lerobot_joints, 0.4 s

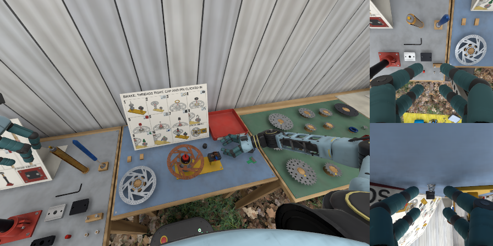R joints 53 74 -97 83 -11 47 -33, 434 -295 794, 29 80 -52, -94 34 0, 34, tips 18 -25 131, 19 25 131, -19 25 131, -19 -25 131. L joints 149 81 -127 119 -73 105 -53, 369 351 1099, 0 0 -100, 0 -100 0, 24, tips 19 20 131, 19 -20 131, -19 -20 131, -19 20 131. Torso joints 699. Base. Camera 129 -17 1396, 64 -14 -76, -21 -98 0
{"right_j1.pos": 52.5, "right_j2.pos": 73.8, "right_j3.pos": -96.9, "right_j4.pos": 82.8, "right_j5.pos": -11.3, "right_j6.pos": 46.6, "right_j7.pos": -32.7, "right_grip.pos": 31, "right_thumb_x.pos": 18.4, "right_thumb_y.pos": -25.4, "right_thumb_z.pos": 131.3, "right_index_x.pos": 18.6, "right_index_y.pos": 25.3, "right_index_z.pos": 131.4, "right_middle_x.pos": -18.6, "right_middle_y.pos": 25.5, "right_middle_z.pos": 131.0, "right_ring_x.pos": -18.6, "right_ring_y.pos": -25.4, "right_ring_z.pos": 131.0, "left_j1.pos": 148.7, "left_j2.pos": 81.4, "left_j3.pos": -126.8, "left_j4.pos": 118.6, "left_j5.pos": -72.8, "left_j6.pos": 105.1, "left_j7.pos": -53.2, "left_grip.pos": 21, "left_thumb_x.pos": 18.6, "left_thumb_y.pos": 20.0, "left_thumb_z.pos": 131.3, "left_index_x.pos": 18.6, "left_index_y.pos": -19.7, "left_index_z.pos": 131.3, "left_middle_x.pos": -18.6, "left_middle_y.pos": -19.7, "left_middle_z.pos": 131.3, "left_ring_x.pos": -18.6, "left_ring_y.pos": 19.7, "left_ring_z.pos": 131.3, "t1.pos": 699.0, "forward.pos": 0.0, "left.pos": 0.0, "turn_left.pos": 0.0}

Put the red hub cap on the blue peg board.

{"right_j1.pos": 62.3, "right_j2.pos": 83.3, "right_j3.pos": -94.8, "right_j4.pos": 96.7, "right_j5.pos": -26.4, "right_j6.pos": 48.4, "right_j7.pos": -16.1, "right_grip.pos": 31, "right_thumb_x.pos": 18.4, "right_thumb_y.pos": -25.5, "right_thumb_z.pos": 131.3, "right_index_x.pos": 18.6, "right_index_y.pos": 25.4, "right_index_z.pos": 131.3, "right_middle_x.pos": -18.6, "right_middle_y.pos": 25.4, "right_middle_z.pos": 130.9, "right_ring_x.pos": -18.6, "right_ring_y.pos": -25.4, "right_ring_z.pos": 130.9, "left_j1.pos": 148.7, "left_j2.pos": 81.5, "left_j3.pos": -126.8, "left_j4.pos": 118.6, "left_j5.pos": -72.8, "left_j6.pos": 105.1, "left_j7.pos": -53.2, "left_grip.pos": 21, "left_thumb_x.pos": 18.6, "left_thumb_y.pos": 20.1, "left_thumb_z.pos": 130.8, "left_index_x.pos": 18.6, "left_index_y.pos": -20.1, "left_index_z.pos": 131.5, "left_middle_x.pos": -18.6, "left_middle_y.pos": -20.1, "left_middle_z.pos": 131.5, "left_ring_x.pos": -18.6, "left_ring_y.pos": 20.1, "left_ring_z.pos": 131.5, "t1.pos": 699.0, "forward.pos": 0.0, "left.pos": -0.1, "turn_left.pos": 0.0}
